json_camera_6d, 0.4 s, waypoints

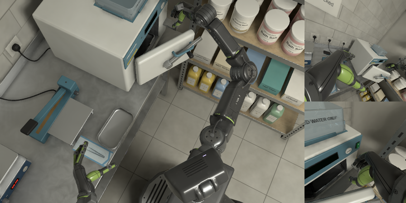R 97 -358 1456, -48 36 80, -2 -91 40, 38, tips 15 21 125, 21 73 125, 4 74 125, -12 74 122, -28 76 110. L -178 179 1104, 51 -59 63, 82 55 -14, 96, tips 15 12 123, 21 -106 124, 4 -106 125, -13 -107 122, -28 -104 102. Camera 1553, 1 -35 -94
{"right": {"position": [0.097, -0.358, 1.456], "rotation": [-0.879, -0.176, -0.443, -0.020, -0.915, 0.404], "gripper": 0.038, "thumb": [0.015, 0.021, 0.125], "index": [0.021, 0.073, 0.125], "middle": [0.004, 0.074, 0.125], "ring": [-0.012, 0.074, 0.122], "little": [-0.028, 0.076, 0.110]}, "left": {"position": [-0.178, 0.179, 1.104], "rotation": [0.263, -0.589, -0.764, 0.820, 0.554, -0.145], "gripper": 0.096, "thumb": [0.015, 0.012, 0.123], "index": [0.021, -0.106, 0.124], "middle": [0.004, -0.106, 0.125], "ring": [-0.013, -0.107, 0.122], "little": [-0.028, -0.104, 0.102]}}

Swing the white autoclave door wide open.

{"right": {"position": [0.111, -0.318, 1.489], "rotation": [-0.878, -0.053, -0.476, -0.138, -0.924, 0.358], "gripper": 0.038, "thumb": [0.015, 0.020, 0.124], "index": [0.021, 0.073, 0.125], "middle": [0.004, 0.073, 0.125], "ring": [-0.012, 0.074, 0.122], "little": [-0.028, 0.076, 0.110]}, "left": {"position": [-0.175, 0.180, 1.103], "rotation": [0.264, -0.587, -0.765, 0.820, 0.555, -0.143], "gripper": 0.096, "thumb": [0.015, 0.012, 0.123], "index": [0.021, -0.106, 0.124], "middle": [0.004, -0.106, 0.125], "ring": [-0.013, -0.107, 0.122], "little": [-0.028, -0.104, 0.102]}}
